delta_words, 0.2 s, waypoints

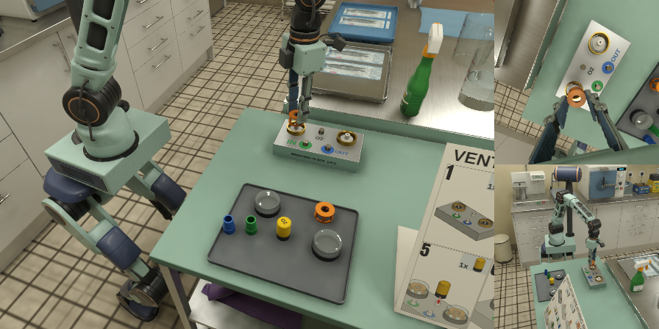R 113 482 700, 0 100 -1, 37 -1 -93, 39. Base. Camera 1452, -2 69 72, 100 3 0

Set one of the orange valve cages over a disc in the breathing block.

R right 3 down 3 away 6 tipaway 0 close 3 B500500500
